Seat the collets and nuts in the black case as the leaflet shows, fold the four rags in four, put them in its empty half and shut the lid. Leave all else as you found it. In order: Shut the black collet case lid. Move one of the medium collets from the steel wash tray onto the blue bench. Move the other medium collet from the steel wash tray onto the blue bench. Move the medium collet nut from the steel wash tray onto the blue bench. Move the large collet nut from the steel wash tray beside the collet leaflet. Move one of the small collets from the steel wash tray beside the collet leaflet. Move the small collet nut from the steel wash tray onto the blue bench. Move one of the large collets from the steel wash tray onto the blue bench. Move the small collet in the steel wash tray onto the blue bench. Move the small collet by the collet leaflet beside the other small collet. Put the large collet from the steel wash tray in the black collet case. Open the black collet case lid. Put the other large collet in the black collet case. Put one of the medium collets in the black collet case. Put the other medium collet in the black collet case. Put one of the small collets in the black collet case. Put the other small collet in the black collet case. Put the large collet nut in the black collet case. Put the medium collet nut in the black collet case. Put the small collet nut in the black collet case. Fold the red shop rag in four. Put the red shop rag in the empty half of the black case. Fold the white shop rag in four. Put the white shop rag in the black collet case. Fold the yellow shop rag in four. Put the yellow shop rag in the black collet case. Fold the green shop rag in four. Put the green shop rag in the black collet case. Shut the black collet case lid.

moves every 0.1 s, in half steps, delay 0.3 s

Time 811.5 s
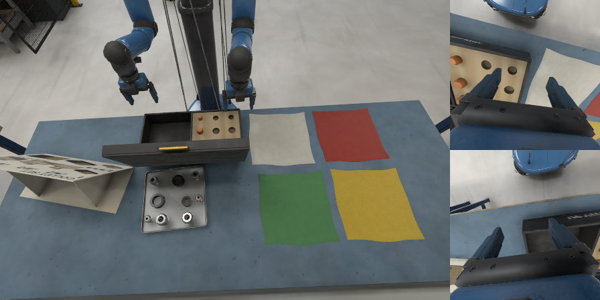C562 R406666396500600500600500508094e406633472 L506666385500600500600500508094e512631461

hold
E491498
E467493
E434487
E402481
E381476
E374475
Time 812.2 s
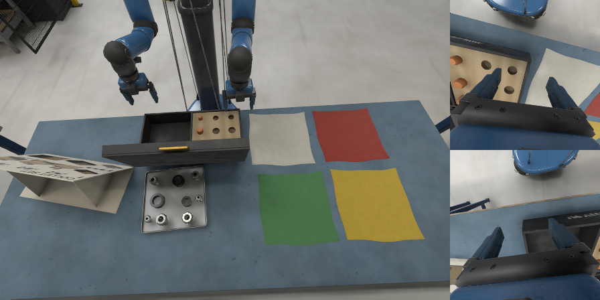C562 R406666396500600500600500508094e406633472 L506666384500600500600500508094e512631461

E383477
E408482
E443488
hold
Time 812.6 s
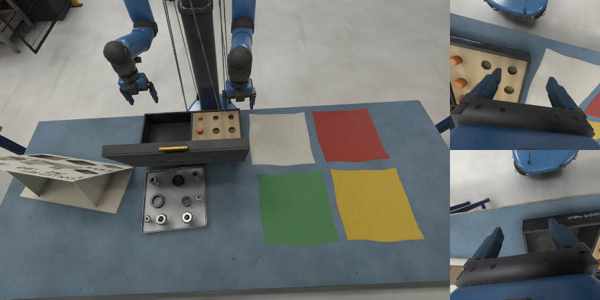C562 R406666396500600500600500508094e406633472 L506666384500600500600500508094e512631461

hold
hold
hold
hold
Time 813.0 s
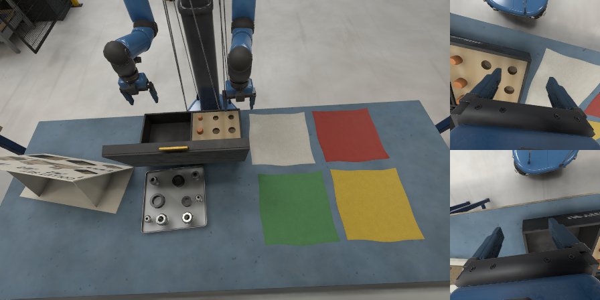C562 R406666396500600500600500508094e406633472 L506666384500600500600500508094e512631461

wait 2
E510500
E530500
E556500
E584500
E610500
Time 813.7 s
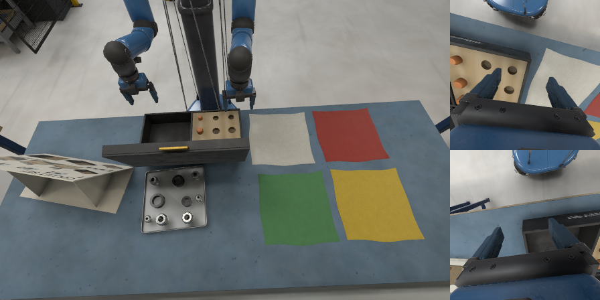C562 R406666396500600500600500508094e406633472 L506666384500600500600500508094e512631461

E633500
E650501
E662501
E668500
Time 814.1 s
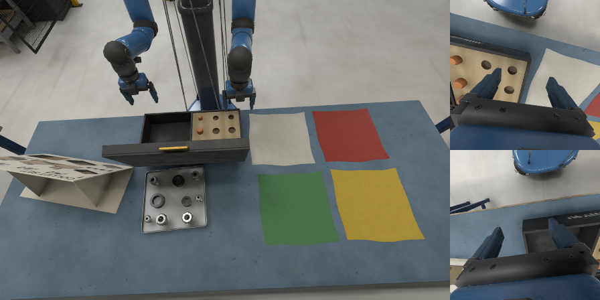C562 R406666396500600500600500508094e406633472 L506666384500600500600500508094e512631461

E667500
E661500
E648500
E631500
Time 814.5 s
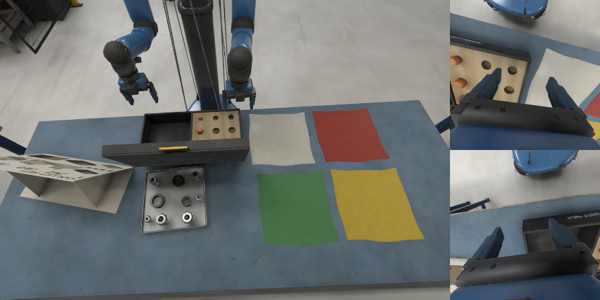C562 R406666396500600500600500508094e406633472 L506666384500600500600500508094e512631461

E608500
E581500
E551500
hold
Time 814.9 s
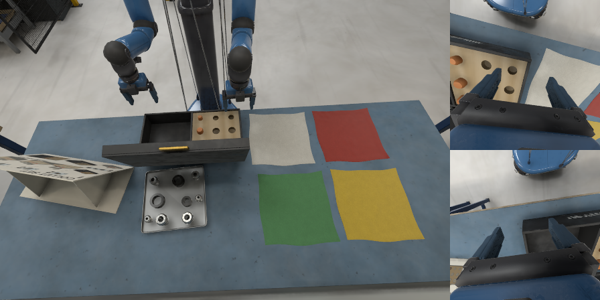C562 R406666396500600500600500508094e406633472 L506666384500600500600500508094e512631461

hold
hold
hold
hold
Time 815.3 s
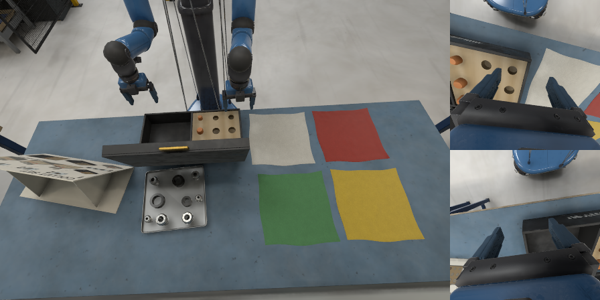C562 R406666396500600500600500508094e406633472 L506666384500600500600500508094e512631461

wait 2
E510493
E536475
E567453
E590437
E594434
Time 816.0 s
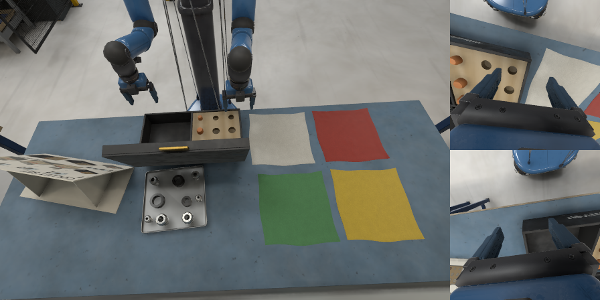C562 R406666396500600500600500508094e406633472 L506666384500600500600500508094e512631461

E576447
hold
hold
hold
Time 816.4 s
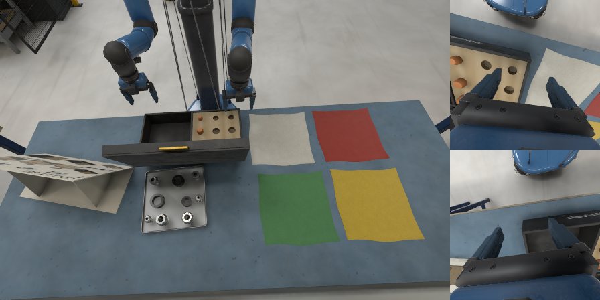C562 R406666396500600500600500508094e406633472 L506666384500600500600500508094e512631461

hold
hold
hold
hold
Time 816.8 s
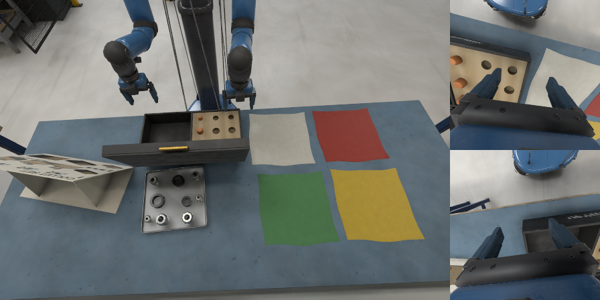C562 R406666396500600500600500508094e406633472 L506666384500600500600500508094e512631461

E497500
E487500
E470500
E448500
E425500
E404500
E384500
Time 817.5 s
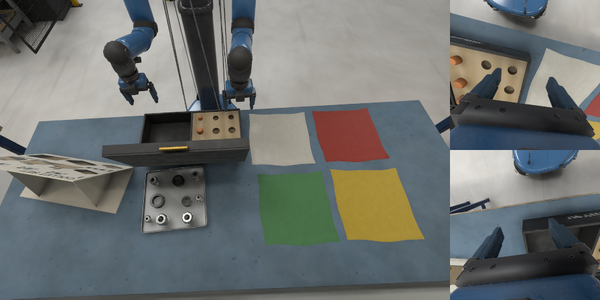C562 R406666396500600500600500508094e406633472 L506666384500600500600500508094e512631461

E366500
E351500
E338500
E329500
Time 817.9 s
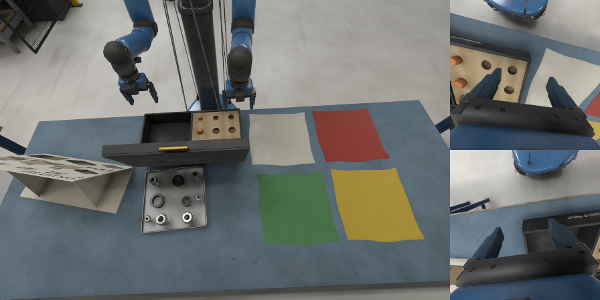C562 R406666396500600500600500508094e406633472 L506666384500600500600500508094e512631461

E322500
E319500
E320500
E324500
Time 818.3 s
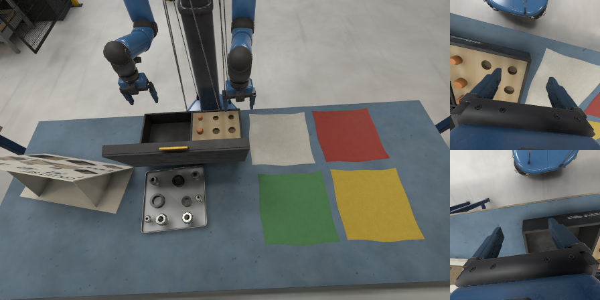C562 R406666396500600500600500508094e406633472 L506666384500600500600500508094e512631461

E330500
E340500
E354500
E370500
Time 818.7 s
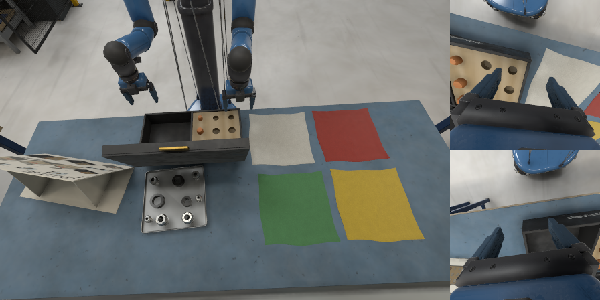C562 R406666396500600500600500508094e406633472 L506666384500600500600500508094e512631461

E388500
E408500
E430500
E453500
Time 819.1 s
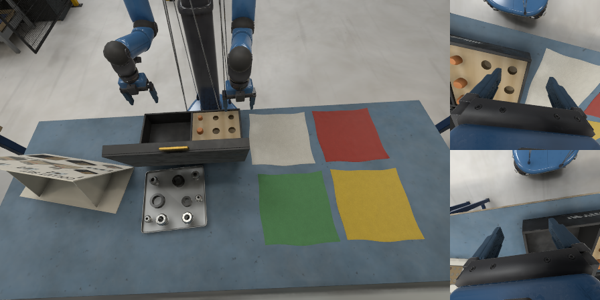C562 R406666396500600500600500508094e406633472 L506666384500600500600500508094e512631461

hold
hold
hold
hold
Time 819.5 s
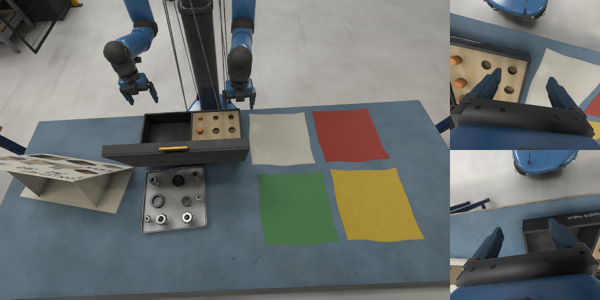C562 R406666396500600500600500508094e406633472 L506666384500600500600500508094e512631461

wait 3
E504502
E520507
E546516
E577526
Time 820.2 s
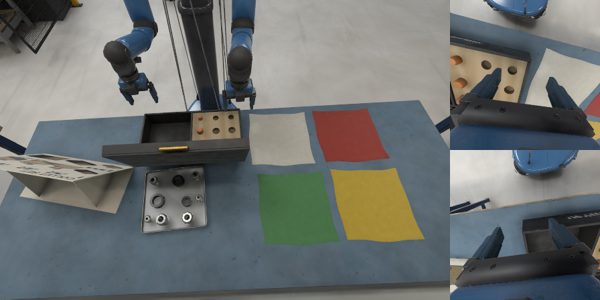C562 R406666396500600500600500508094e406633472 L506666384500600500600500508094e512631461

E607535
E631543
E647549
E655552
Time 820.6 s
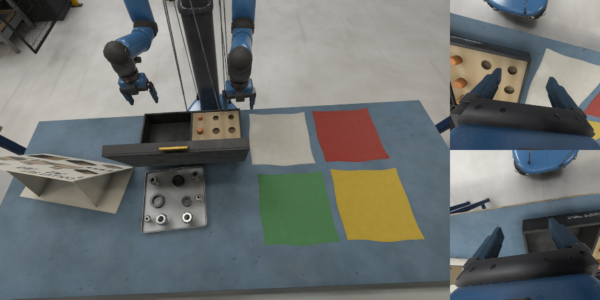C562 R406666396500600500600500508094e406633472 L506666384500600500600500508094e512631461

E654551
E644548
E626542
E600534
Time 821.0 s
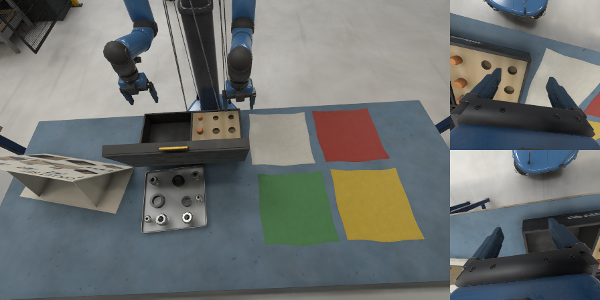C562 R406666396500600500600500508094e406633472 L506666384500600500600500508094e512631461

E569523
hold
hold
hold
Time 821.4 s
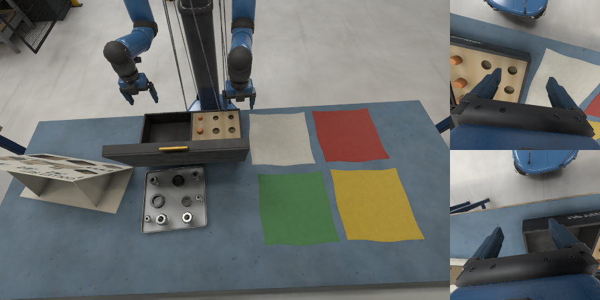C562 R406666396500600500600500508094e406633472 L506666384500600500600500508094e512631461

hold
hold
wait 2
R504470478488490501500
R508442454478482502500
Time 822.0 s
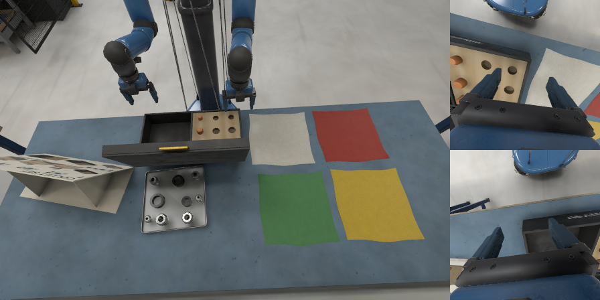C562 R406666396500600500600500508094e406633472 L506666384500600500600500508094e512631461

R508434447476480504500
R508434447474478504500
R508432448474478504500
R508432448474480504500
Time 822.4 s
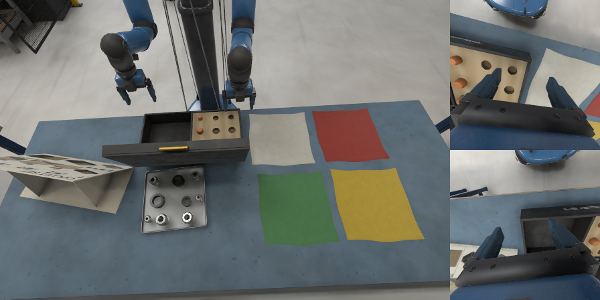C562 R408656388499599486598504519094e406633468 L506666384500600500600500508094e512631461

R510434447474480504500
R511434445474478504500
R511436445474478504500
R513438443476478504500
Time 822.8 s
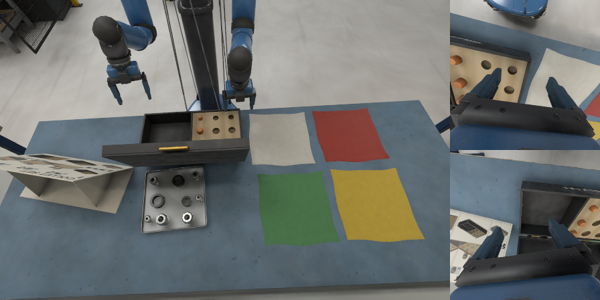C562 R410641376500594466594512533094e407632461 L506666384500600500600500508094e512631461

R513438439479476508500
R513436435485476513500
R514438431489474515500
R514440429489474517500
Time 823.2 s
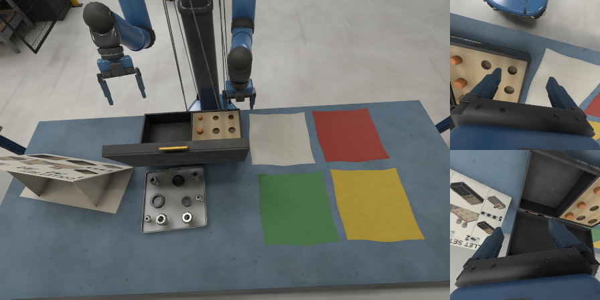C562 R412627363503587450586523546094e407630451 L506666384500600500600500508094e512631461

R514440427489474517500
R516442427489474517500
R516446425488474519500
R514450425488474519500
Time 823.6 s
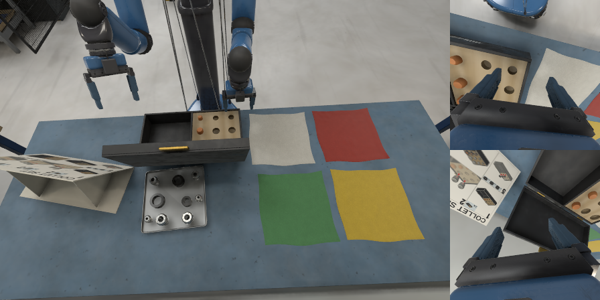C562 R415614347503583444571538560094e409624434 L506666384500600500600500508094e512631461

R514456423489472517500
R514464421491472517500
R514474421495474518500
R514482421501474518500
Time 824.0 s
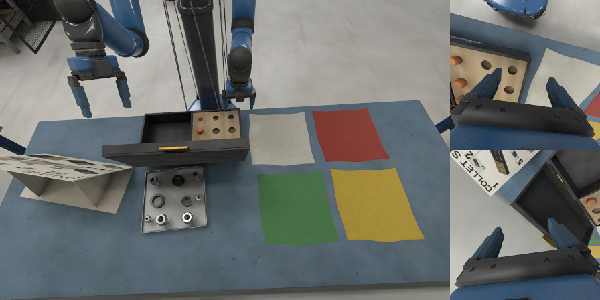C562 R419602328505578438548553570094e411615420 L506666384500600500600500508094e512631461

R513490419502474520500
R513498417502474520500
R513502417502474520500
R513504415502474520500
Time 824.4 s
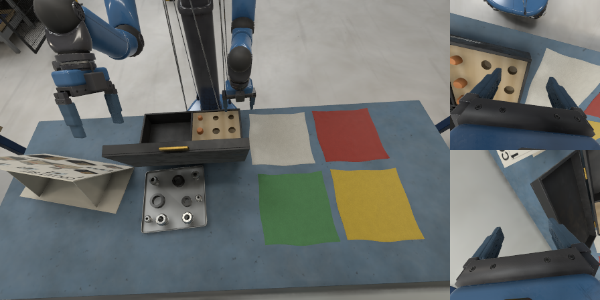C562 R422598312506579439527558577094e413604408 L506666384500600500600500508094e512631461

R513506415502474520500
R510506423503476518500
R506504454501486512500
R501502486
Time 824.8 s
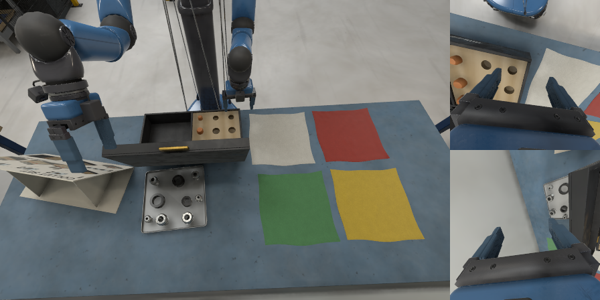C562 R425599292505581442502558582094e414589397 L506666384500600500600500508094e512631461

L500498502
hold
hold
hold
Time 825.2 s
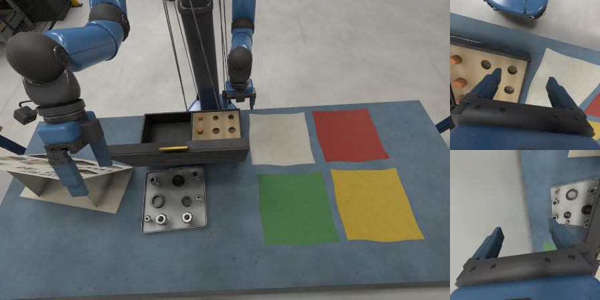C562 R426600286504582443493557582094e415582393 L506666384500600500600500508094e512631461

R513500511503512492500 L518496503496500498500
R524500522505526484500 L538490507494500498500
R528500526505530482500 L543488510494500498500
R528500528505530482500 L543488510494500498500
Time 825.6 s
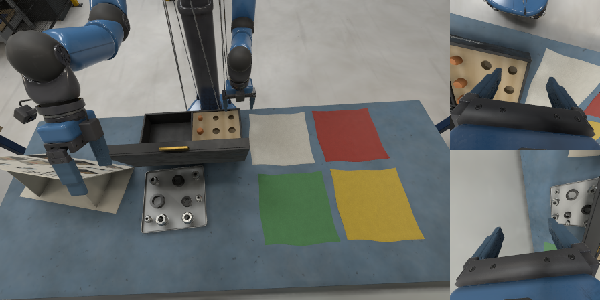C562 R426600287504582443498557582094e416583394 L508666385501600499600499508094e512631462

R528500528505528482500 L544488508492500495500
R526502526505528482500 L542488507492500495500
R526502526505530482500 L541488509494500498500
R526500526505530482500 L542488507494500498500
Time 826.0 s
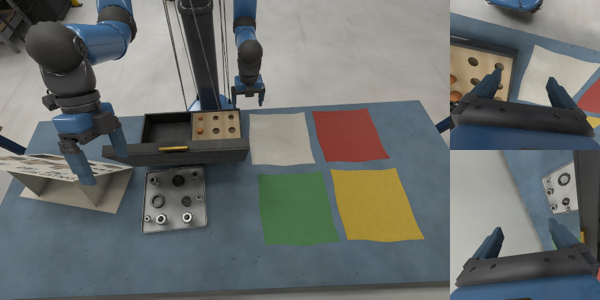C562 R433600293503584446525552582094e419586396 L518663386503600494600498508094e514632465

R526500526505530482500 L542490507492500495500
R528502526505528484500 L542490507492500495500
R528502526505528484500 L543488510494500496500
R528498526505530482500 L544486508494500496500
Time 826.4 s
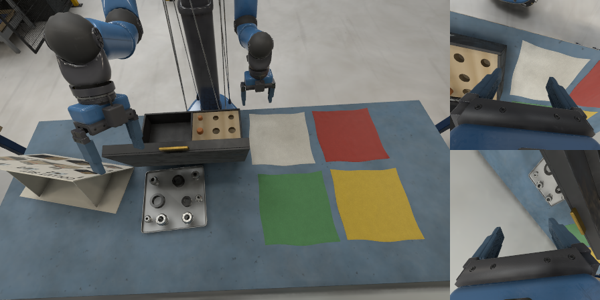C562 R439600300502586449553542574094e423589398 L528661388505599488600496508094e515632469

R528500526507530483500 L542488507494500498500
R526502526505528482500 L542488507492500497500
R526504526505528482500 L542488507492500495500
R528504526505530482500 L541488509494500496500
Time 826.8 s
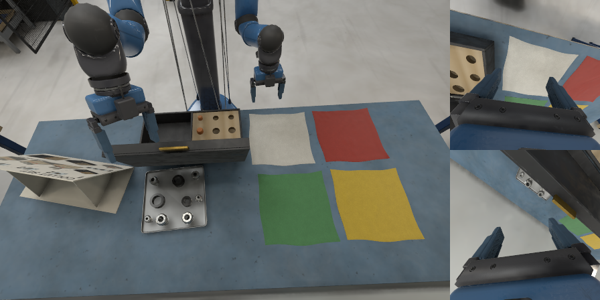C562 R446601305502588452573531561094e426590399 L538658390507598483599494508094e517633471

R524506524507530485500 L541488509494498498500
R522510524507530485500 L542488507492498497500
R520512524509530487500 L542488505492500495500
R518514524509530489500 L542488507494500496500
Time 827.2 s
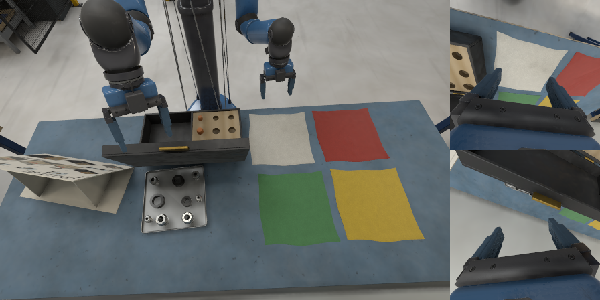C562 R451602311503590456588518543094e429592402 L547655392510597478599492509094e517633473

R516516523509530489500 L541488509494500496500
R516518523509530487500 L544488508492500495500
R516520523511532487500 L542488507492500497500
R514518521511530489500 L538488507494500498500
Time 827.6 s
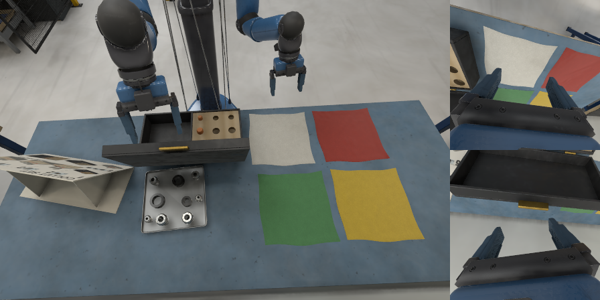C562 R456606316502592461597507522094e431593403 L556653393513595473599490509094e518633474

R509510513506516495500 L524492504
R504502504502504498500
L500500500
hold
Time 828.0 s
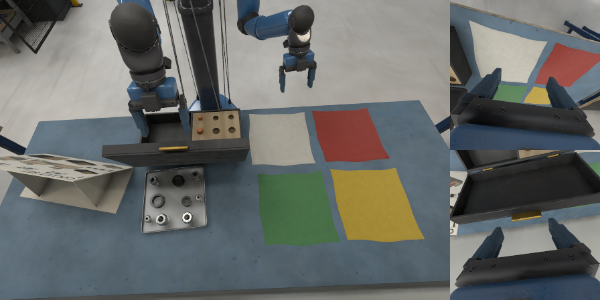C562 R458609320502594466600500505094e433594404 L563651394514594469599489510094e519633474

hold
hold
R502514494
R503526488
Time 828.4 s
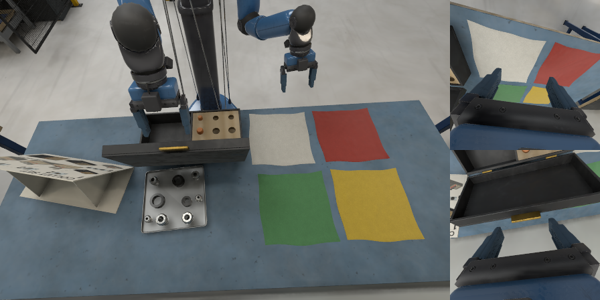C562 R458609320502594466600499505094e433594404 L563651394514594469599489510094e519633474

R501532488
R501530488498500500500
R501530488
R503530488
